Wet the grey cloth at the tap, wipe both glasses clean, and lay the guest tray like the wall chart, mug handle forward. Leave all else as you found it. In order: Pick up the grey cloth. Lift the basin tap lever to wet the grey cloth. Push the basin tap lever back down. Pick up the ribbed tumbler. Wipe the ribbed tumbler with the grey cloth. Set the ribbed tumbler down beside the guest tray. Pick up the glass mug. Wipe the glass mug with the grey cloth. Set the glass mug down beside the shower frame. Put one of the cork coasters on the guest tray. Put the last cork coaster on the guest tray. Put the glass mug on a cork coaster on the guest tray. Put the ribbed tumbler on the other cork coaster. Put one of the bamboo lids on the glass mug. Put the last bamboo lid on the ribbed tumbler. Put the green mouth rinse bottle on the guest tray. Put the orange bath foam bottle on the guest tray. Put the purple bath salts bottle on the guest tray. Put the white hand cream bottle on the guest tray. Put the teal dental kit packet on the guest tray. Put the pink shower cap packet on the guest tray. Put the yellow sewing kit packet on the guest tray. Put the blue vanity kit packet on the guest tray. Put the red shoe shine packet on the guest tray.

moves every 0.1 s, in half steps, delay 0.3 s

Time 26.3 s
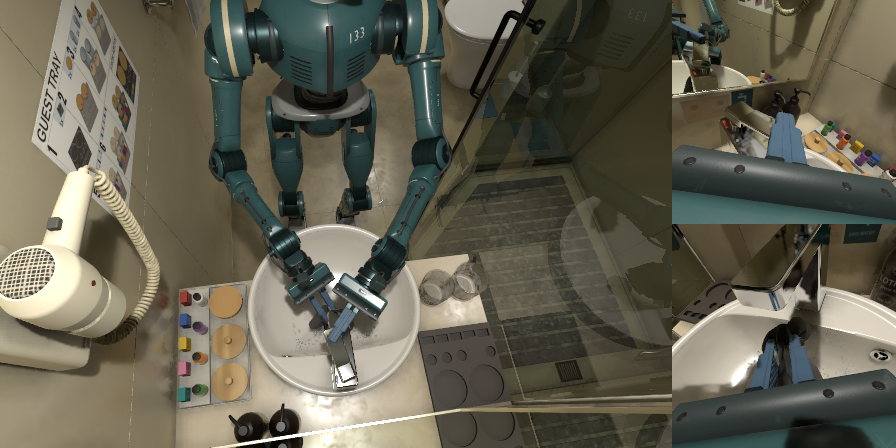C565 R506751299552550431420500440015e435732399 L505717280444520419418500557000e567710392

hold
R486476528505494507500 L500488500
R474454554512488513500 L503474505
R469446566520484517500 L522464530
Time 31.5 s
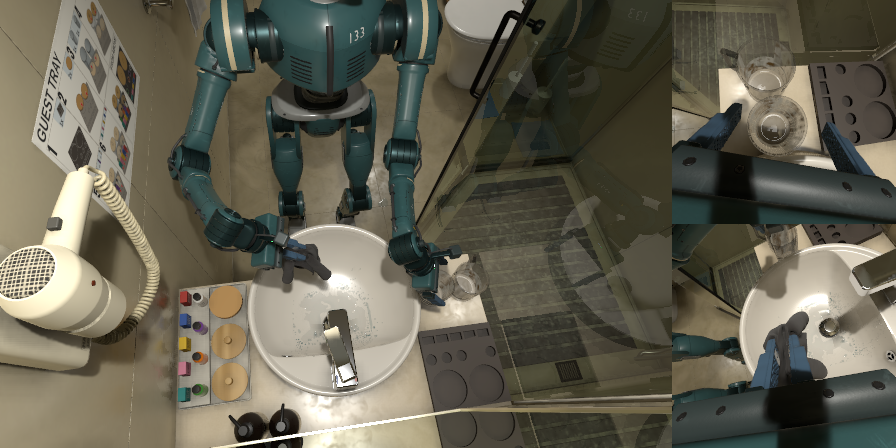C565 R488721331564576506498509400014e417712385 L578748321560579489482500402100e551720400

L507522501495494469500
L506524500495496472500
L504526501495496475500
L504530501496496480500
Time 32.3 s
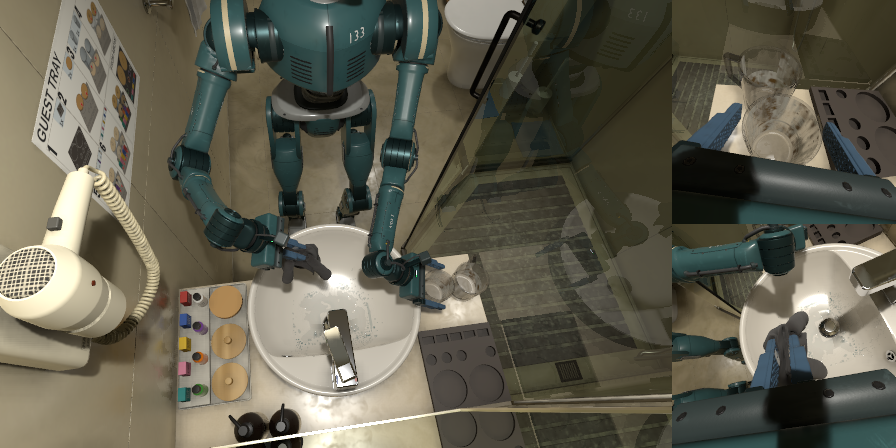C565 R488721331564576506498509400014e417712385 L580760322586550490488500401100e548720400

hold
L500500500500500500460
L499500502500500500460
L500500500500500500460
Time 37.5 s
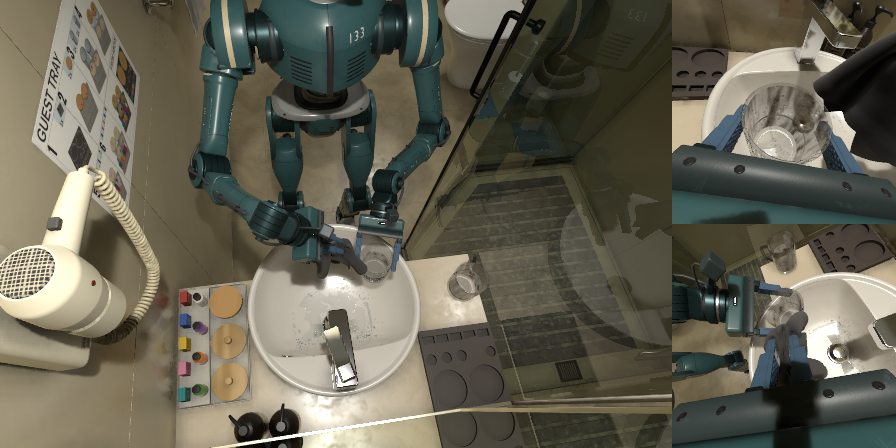C565 R510716333564577506498509400014e431710379 L531745330485551415402505520082e580739434

R500504500 L418504497
R500526500 L450496496500502500500
R498546499 L483498498
R498536499
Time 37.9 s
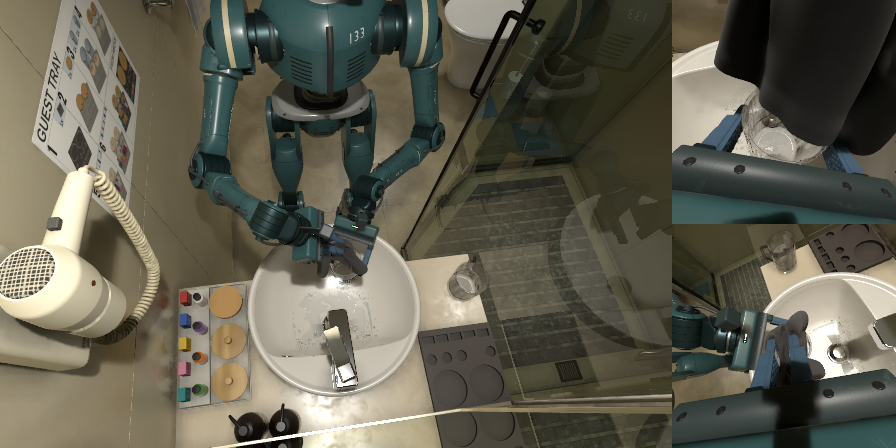C565 R510716333564577506498509400014e431710379 L511750331471550419408509538082e576739431

hold
hold
hold
hold
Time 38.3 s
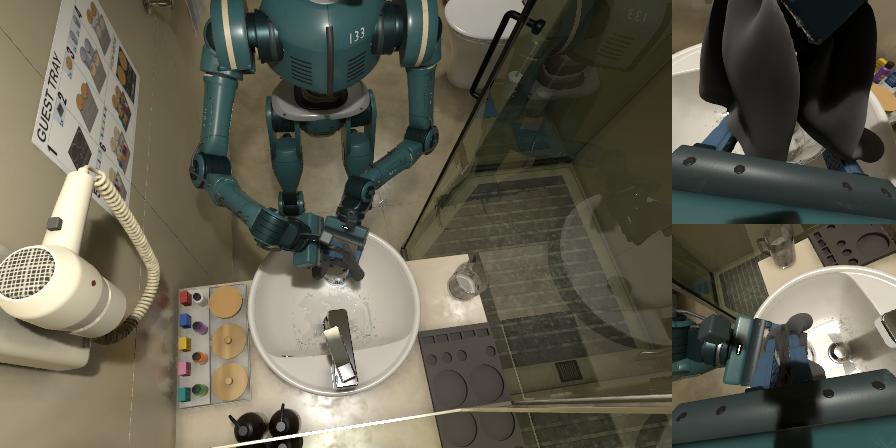C565 R510723332564576506499509400014e430713381 L507750330471551419408509539082e571739429

hold
hold
hold
R498526499
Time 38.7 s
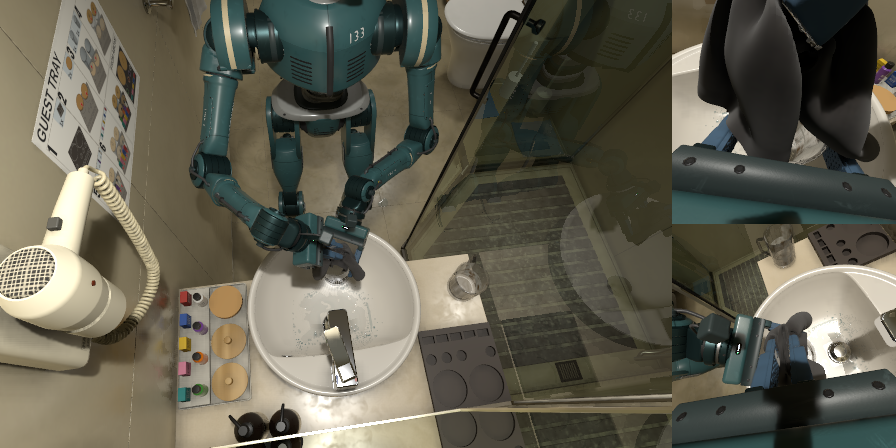C565 R509723332564576506498509400014e430713381 L507750330471550419408509538082e571739429

R497552497
R497564497 L500500500
R497558497 L500500500498500499500
R497544497502498501500 L503498500496502486500
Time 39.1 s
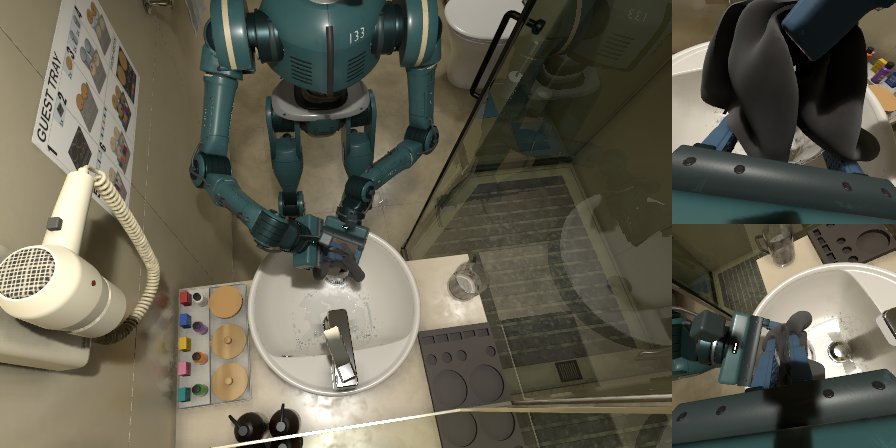C565 R509727332564577506498509400014e430714382 L507750330471550419408509538082e571739429

R496528499503498500500 L506496500494504473500
R497520500 L507494498491506468500
R497522500503498500500 L507494498489506467500
R498524499503496500500 L507492498489506467500
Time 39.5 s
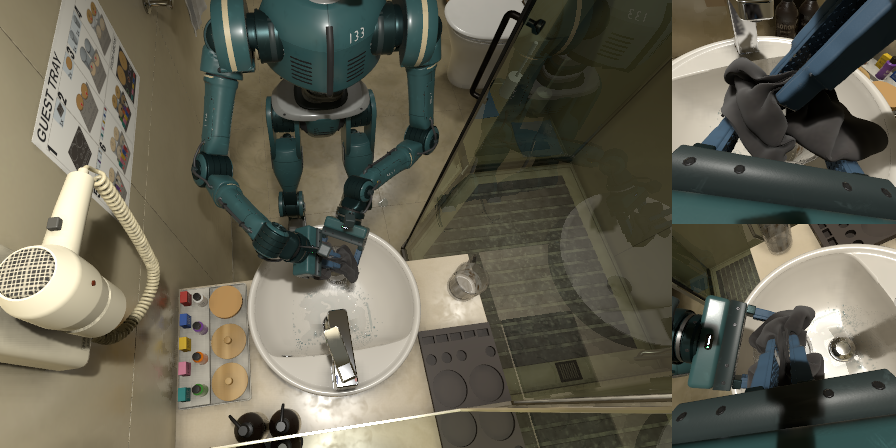C565 R509737331564576507499510401014e430718385 L507750330474551418409516539082e571739428

R498524499503496500500 L505490497491506465500
R498522499503498500500 L506490500491506465500
R500524500504498498500 L504492501489506470500
R511530502504496498500 L503494500492504482500
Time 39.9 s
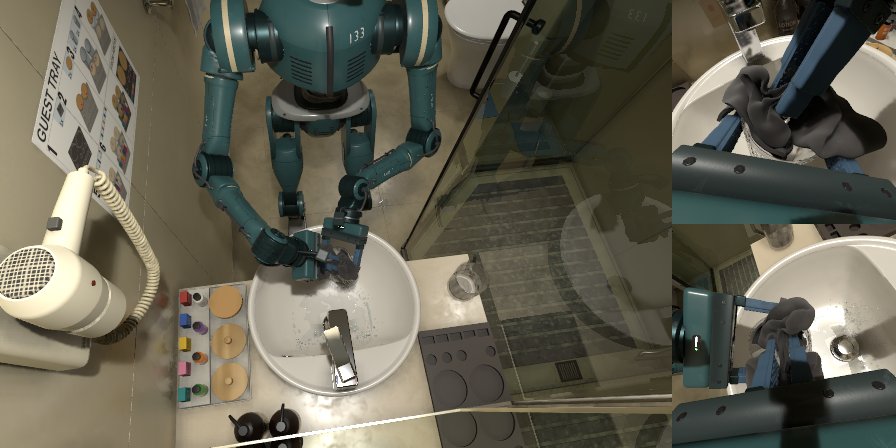C565 R508741331565576509501512401014e430719386 L509750329483552416418540541082e572738425

R524536503505494497500 L502494501
R531538504505494497500
R529538504500492500500
R512540495465472512500
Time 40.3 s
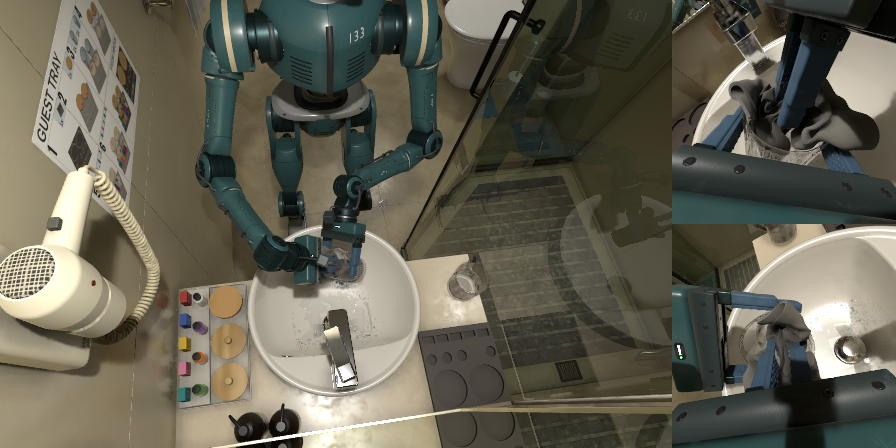C565 R509747332566574513503515401014e431720386 L510750329490550414429557541082e572736423

R499536483429452520500 L500494503500500500500
R493522481416440514500
R498508485421436503500
R499500486425432495500 L502494504
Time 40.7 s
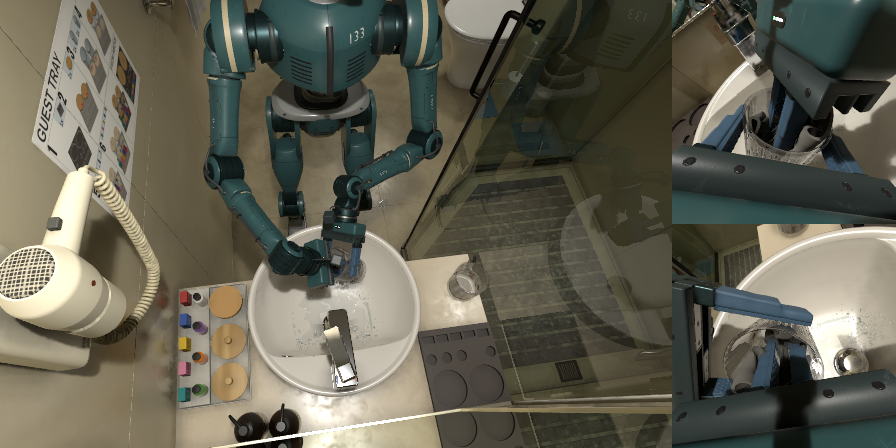C565 R514754332561578512518501402013e436720385 L510750329490549414428556541083e572736423

R502496489426432494500
R507492492426432497500
R508490494426432497490
R511488496429428494500
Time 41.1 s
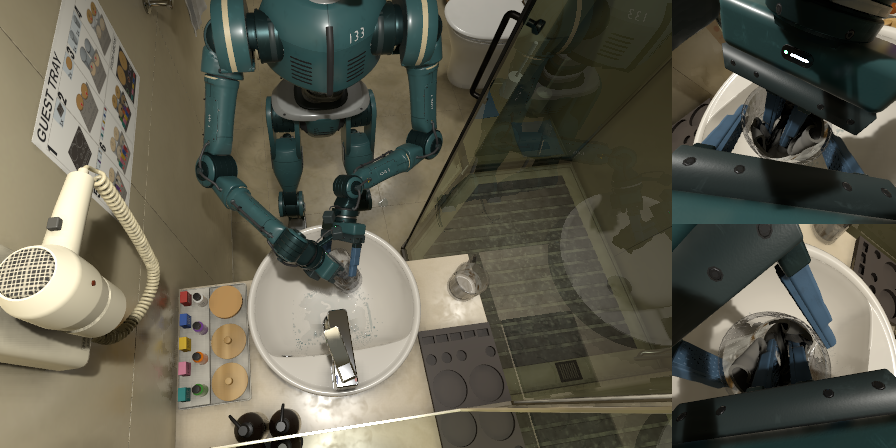C565 R515755329560580495559452435012e431720386 L510749329490549414428557541082e572736422

R510488498441436491500
R504494495490490496500
R497500495543550503500
R493504496573576505500
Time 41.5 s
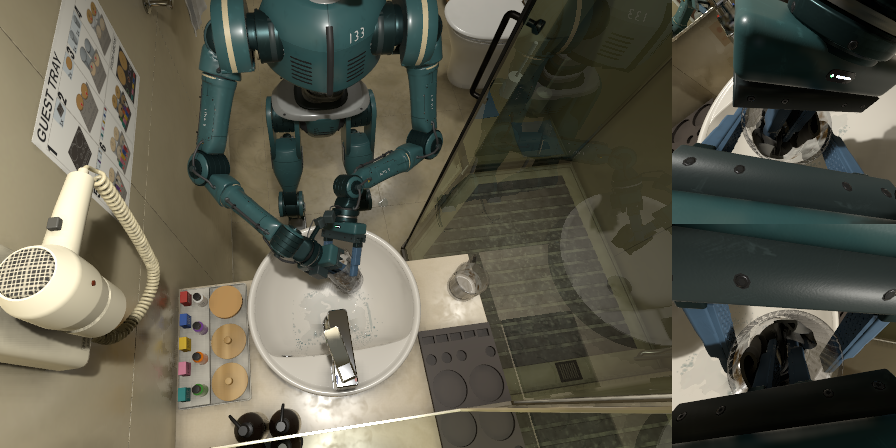C565 R516754329567573489574432500011e426720388 L511749328491549413429557540082e572736422

R490506499577576506500
R491504498550550504500
R495502496520520501500
R497500497
